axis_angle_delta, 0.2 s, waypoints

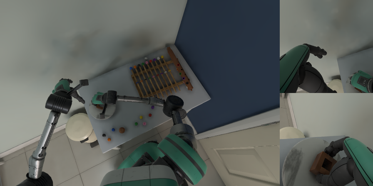R 551 -109 79, -2 0 -100, 87 48 -2, 40, tips 16 19 125, 24 74 126, 7 74 126, -10 43 56, -22 42 51. L 566 -63 380, 0 -16 -99, -100 7 -1, 96, tips 15 12 123, 23 -106 124, 6 -106 125, -10 -40 67, -22 -39 60. Base. Camera 172 -104 1079, 26 -22 -94, -68 -73 -1

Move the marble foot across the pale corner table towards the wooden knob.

right position: -0.7 1.8 -0.1; rotation: 0.04 -0.11 0.99 9.6; gripper: 2.5; thumb: 0.5 4.5 -1.9; index: -0.3 -2.7 -0.8; middle: -0.1 -2.3 -0.9; ring: 0.0 0.0 0.0; little: 0.0 0.0 0.0
left position: -0.2 0.0 0.1; rotation: -0.11 -0.99 -0.06 0.1; thumb: 0.0 0.0 0.0; index: -0.1 0.0 0.0; middle: 0.0 0.0 0.0; ring: 0.0 0.0 0.0; little: 0.1 0.0 0.0
